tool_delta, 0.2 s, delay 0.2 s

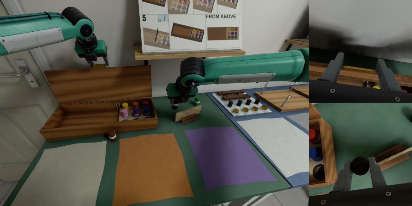R 98 331 470, -8 86 50, 99 0 16, 30. L -265 200 597, -9 81 58, 99 0 15, 60. Base. Head -12 36. Camera 462, 0 59 81, 100 0 0

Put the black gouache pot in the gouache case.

R500500500500500500470 L510500510500500500497 B500500500 E501500
